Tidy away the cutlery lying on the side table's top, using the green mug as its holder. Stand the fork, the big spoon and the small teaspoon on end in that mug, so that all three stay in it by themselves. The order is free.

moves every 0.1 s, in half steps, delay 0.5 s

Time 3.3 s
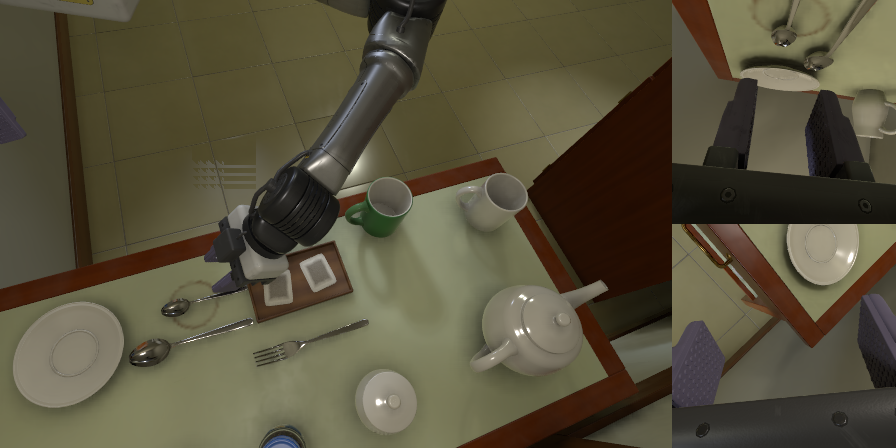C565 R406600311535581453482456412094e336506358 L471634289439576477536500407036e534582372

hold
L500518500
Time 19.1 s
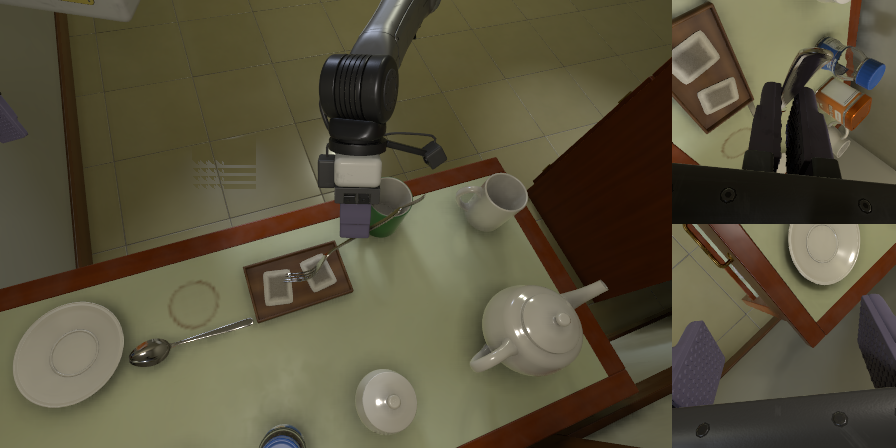C565 R406600312535581453482457412094e337506358 L521611302514576437484439423008e540583410

L539490546545500465500
L530502535539500476500e499498489
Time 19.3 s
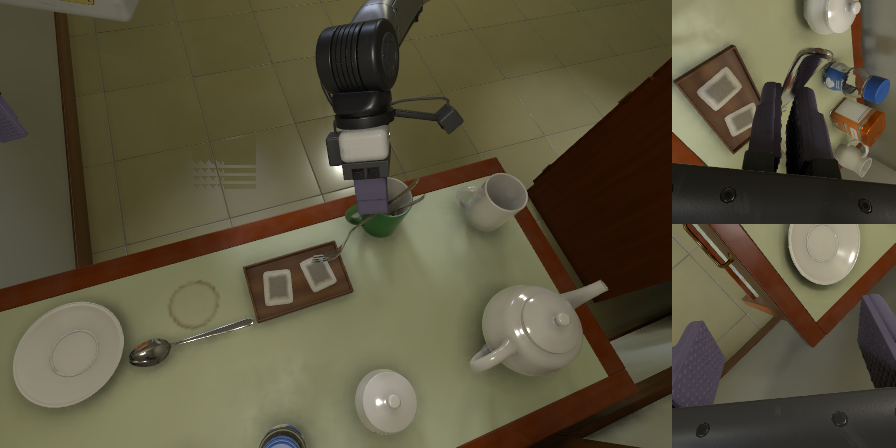C565 R406600312535581453482456412094e337506358 L527606308528576442473448419008e539582412

L521510527526500486500e500502497
L511510515515500495500e500502500
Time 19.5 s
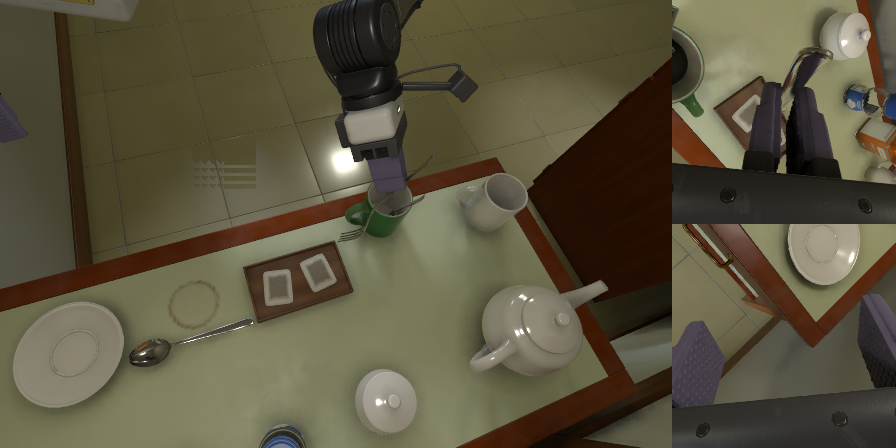C565 R406600312535581453482456412094e337506358 L531602313539576448467459415008e539582412

hold
hold
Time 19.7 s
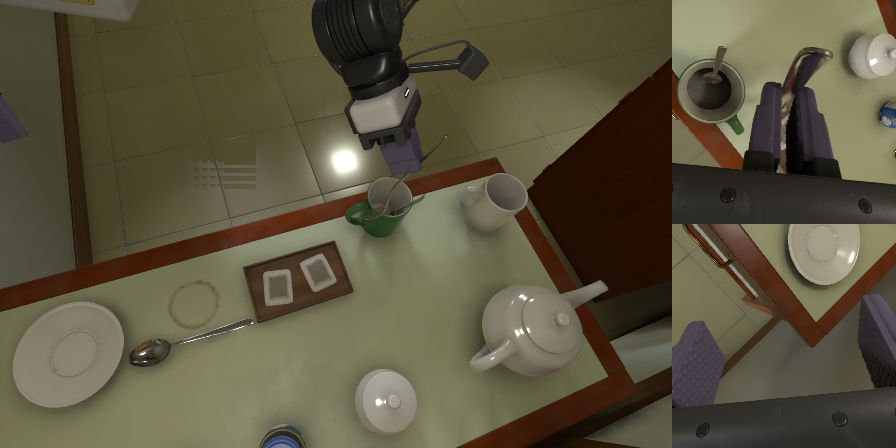C565 R406600312535581453482456412094e337506358 L536600318550577459462477410008e539581412

L500500497500500500500
L500502500
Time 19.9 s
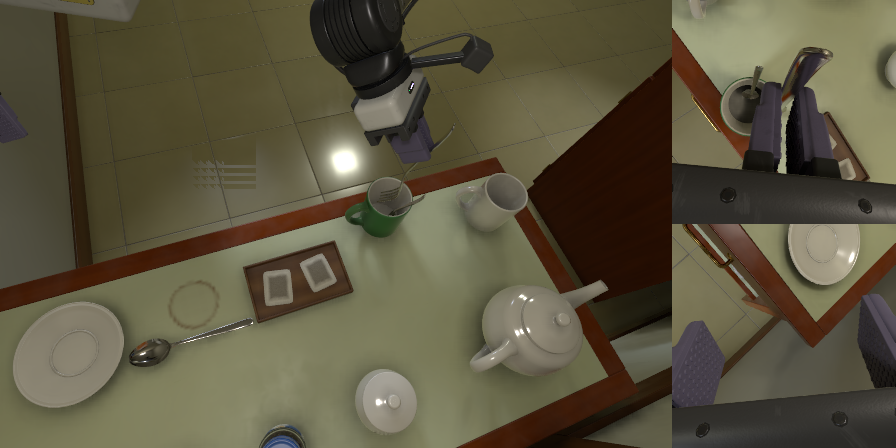C565 R406600312535581453482456412094e337506358 L539600322557576470461493408008e540580412

L500512500
L501528499
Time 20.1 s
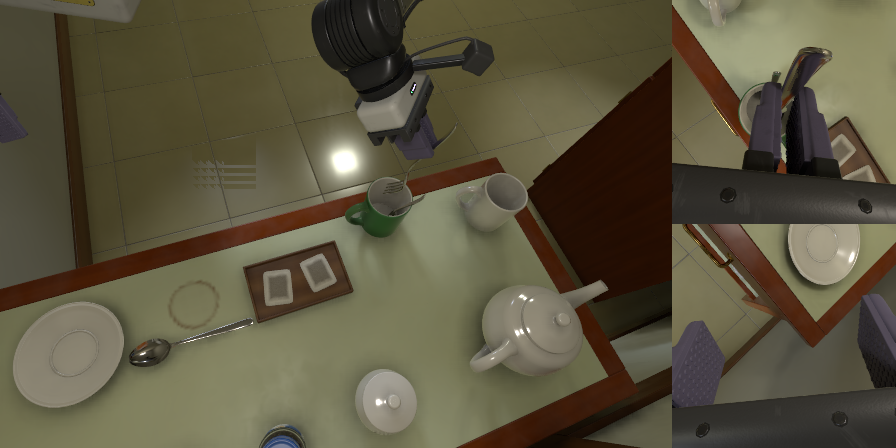C565 R406600312535581453482456412094e337506359 L541601324559576474460500408008e539581412

L501548499
L501564499
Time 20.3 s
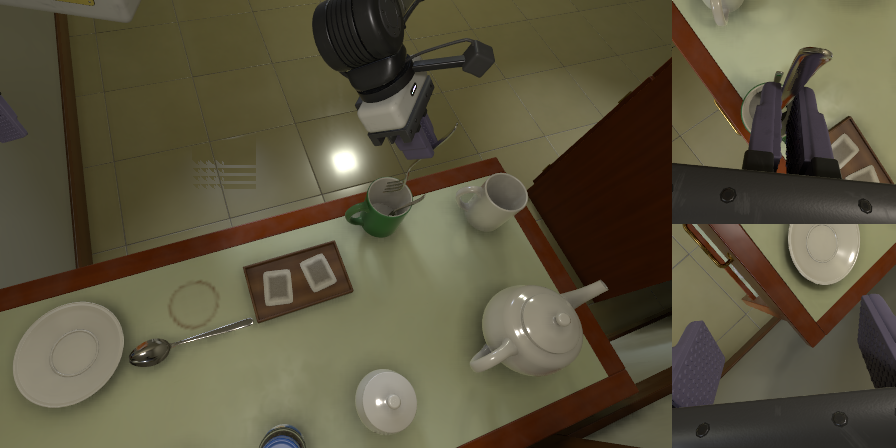C565 R406600312535581453482456412094e337506359 L541601324559577475460500408008e540581411

L503574500502500504500
Re501500499 L504576498502500507500e499506501
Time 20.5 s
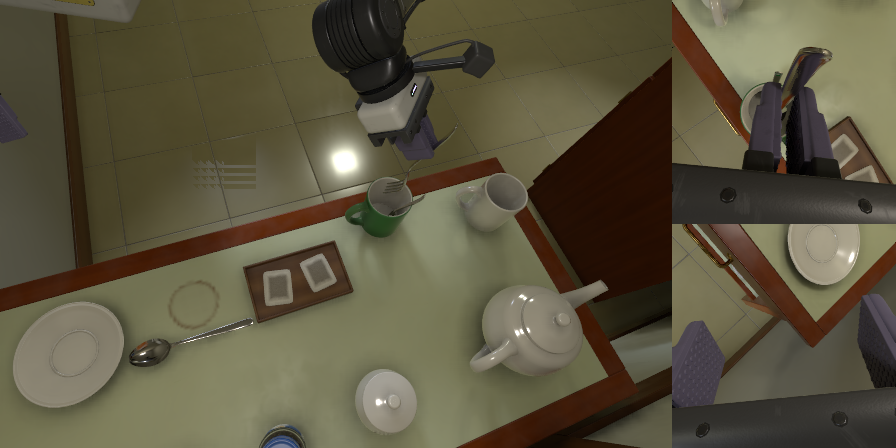C565 R406600312535581453482456412094e337506359 L541601324559577475460500408008e540581411

L506568497503500508500
L506556497502500507500
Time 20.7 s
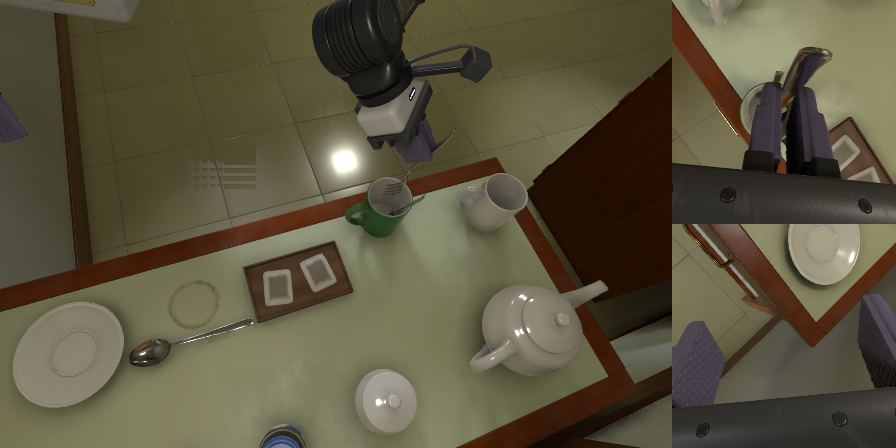C565 R406600312535581453482456412094e337506359 L541605324559577475461500408008e539581412

L504540498503500506500
L503522500
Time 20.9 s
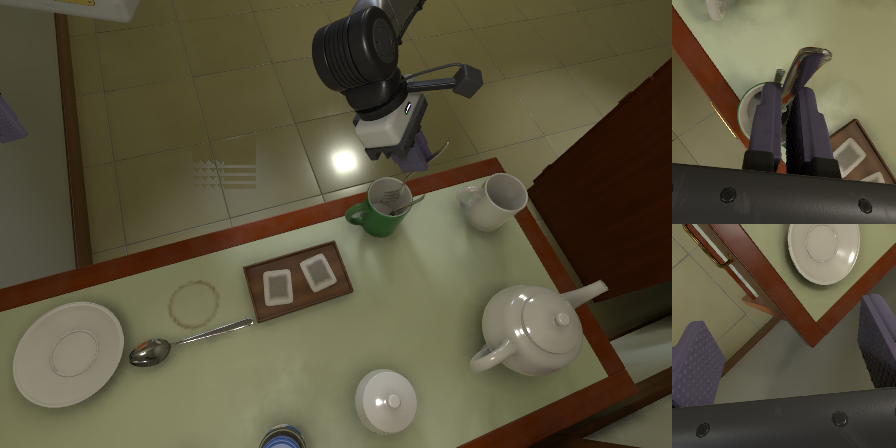C565 R406600312535581453482456412094e337506359 L541612324559577475461500408008e539580413

L500508500
hold
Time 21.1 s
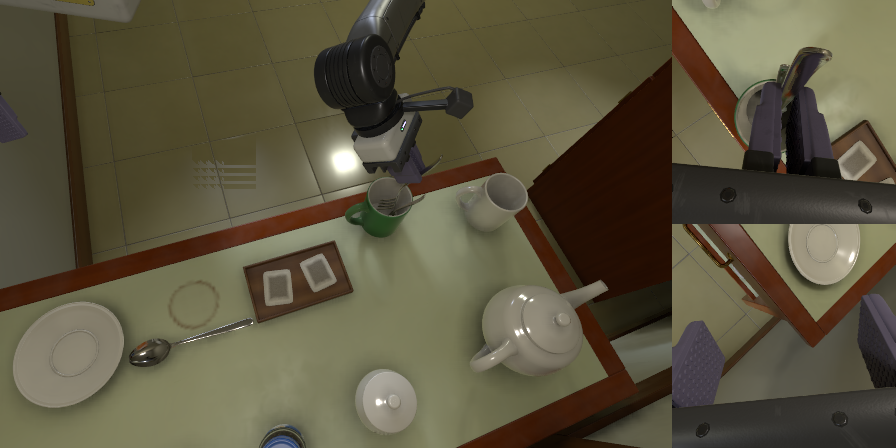C565 R406600312535581453482456412094e337506359 L541618324558578476461500408008e539581413

hold
L500500500
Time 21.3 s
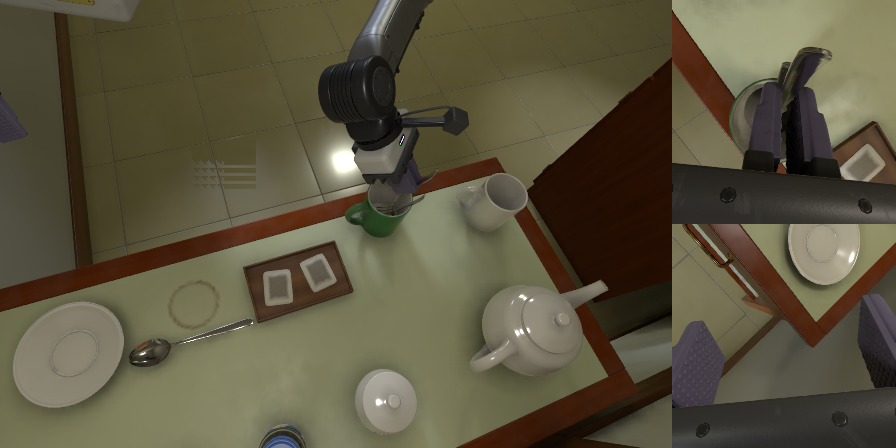C565 R406600312535581453482456412094e337506359 L542625323555580477461500408008e539581412

L500500500500500500516
L500502500
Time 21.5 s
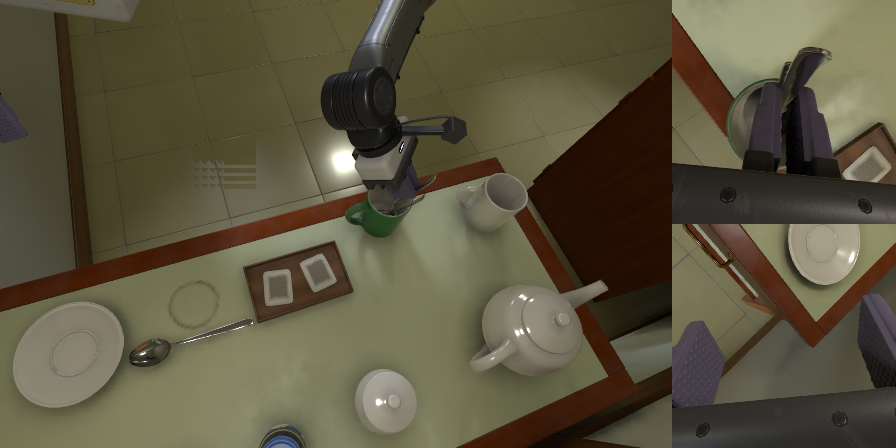C565 R406601312535581453482456412094e337506359 L542627323555581477461500408008e539581412

L500504500
hold
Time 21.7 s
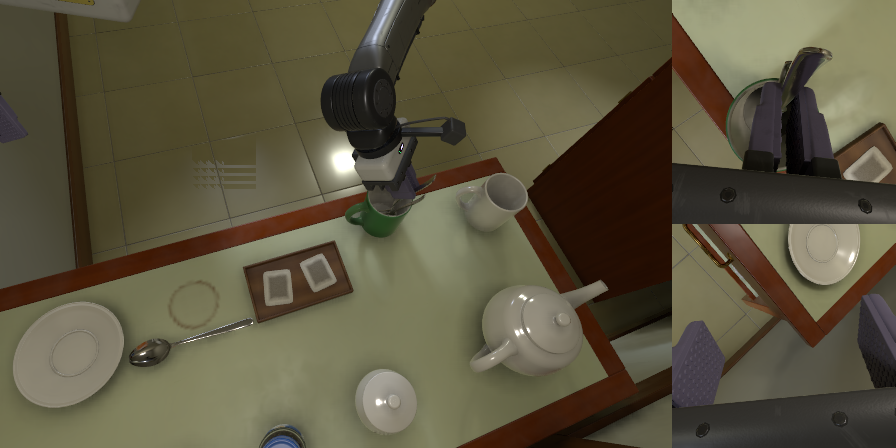C565 R406600312535581453482456412094e337506359 L542627323555581477461500408008e540581412

hold
hold
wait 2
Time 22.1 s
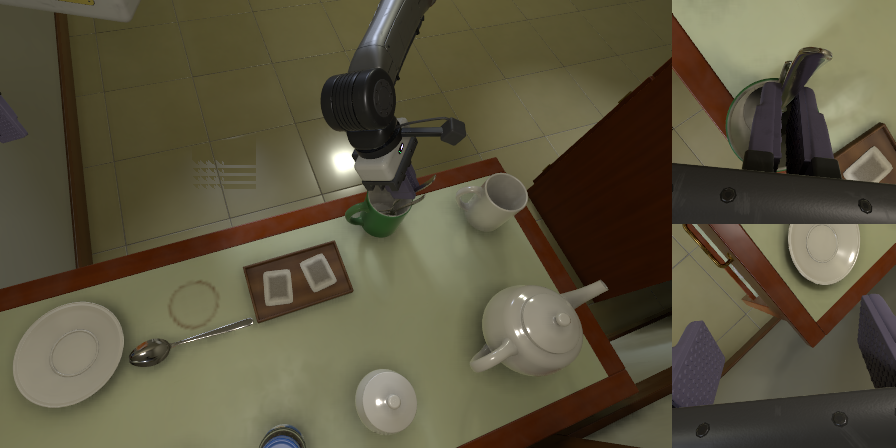C565 R406600312535581453482456412094e337506358 L542627323555581477461500408016e540581412

L494488503
L487476505
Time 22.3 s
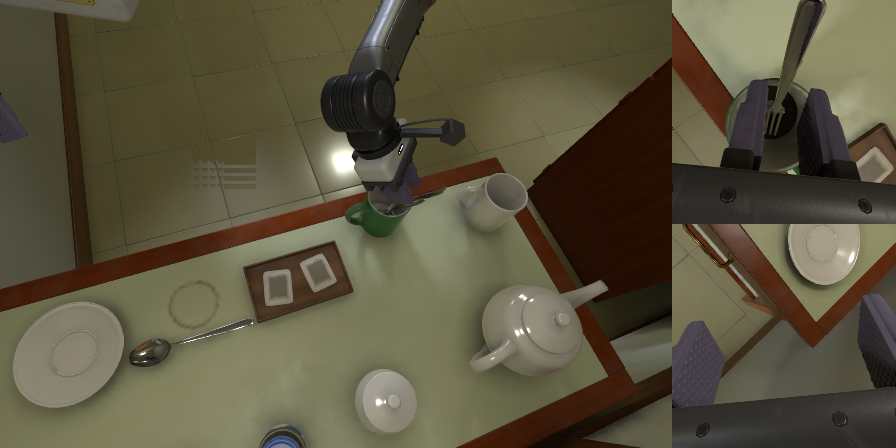C565 R406600312535581453482456412094e337506358 L542627323555581477461500408024e540581412

L481460509
L473452508499500501512
L466456499490500505500
L460470485481498509500
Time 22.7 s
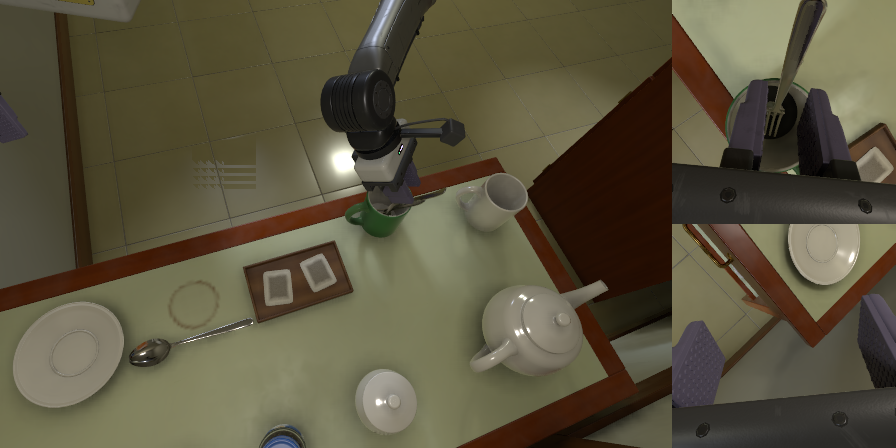C565 R406600312535581453482456412094e337506359 L542627323555581477461500408024e539581412

L452486472466496520500e497510506
L447500463456496530500e496514510
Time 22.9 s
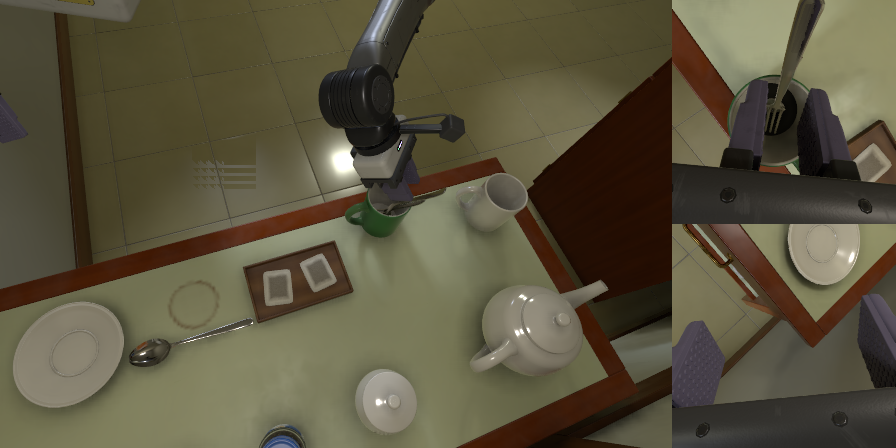C565 R406600312535581453482456412094e337506358 L541625324555581477461500408024e539581412

L441510457455496540500e497512506
L437516450460496547500e500510500
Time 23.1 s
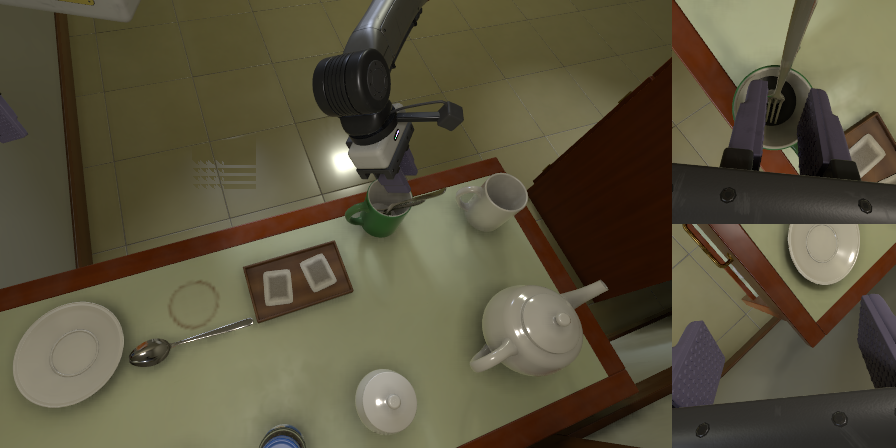C565 R406600312535581453482456412094e337506358 L539620325554581477461500408024e539580413

L434524445467496554500
L431528442473496556500
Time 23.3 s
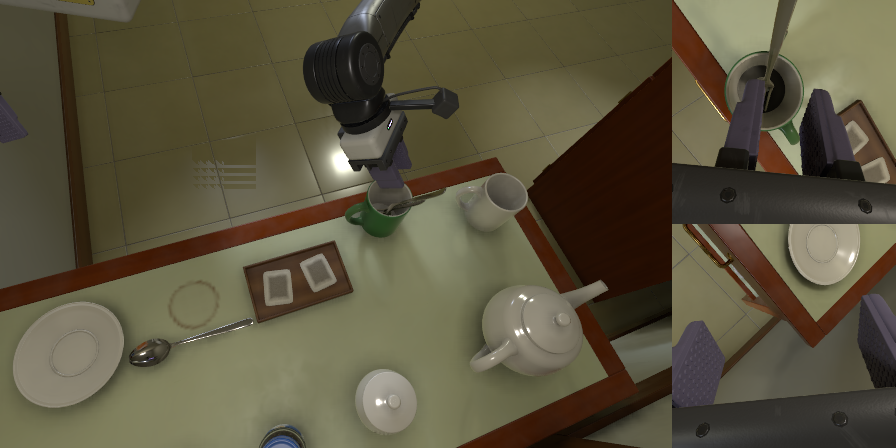C565 R406600312535581453482456412094e337506359 L533616323551581470462490408036e539581413

L429534441481496559500
L428538440489496563500
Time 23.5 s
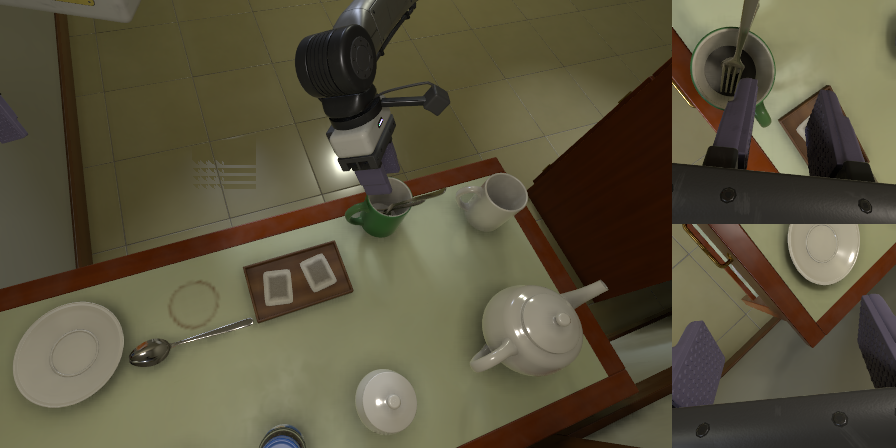C565 R406600312535581453482456412094e337506359 L529617320544580460464475410036e539582414

L429540438499496564500
L431542439507496563500
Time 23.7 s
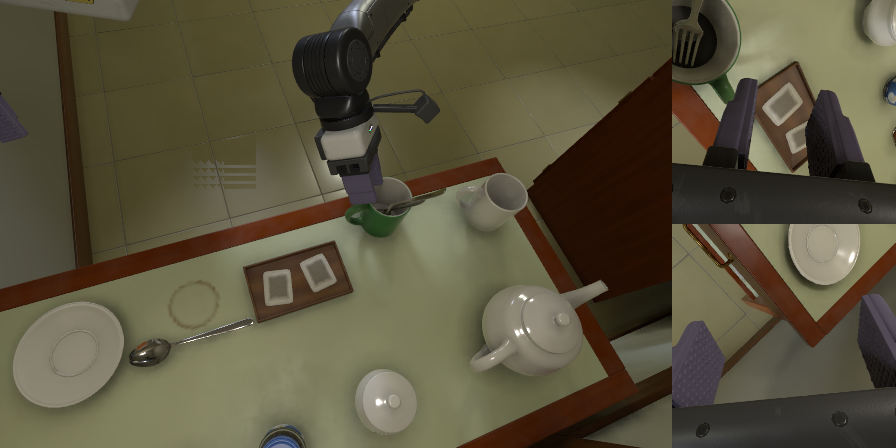C565 R406601312535581453482456412094e337506358 L523618315532580449471457414036e539583414

L431544439515496560500
L431546442522498558500
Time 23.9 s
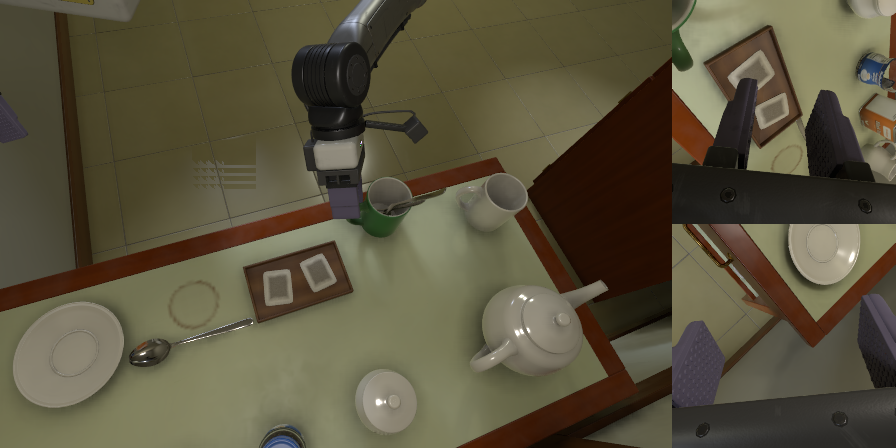C565 R406601312535581453482456412094e337506358 L516621309517580442482445419036e539583411

L434546445529498554500
L437544448536498549500
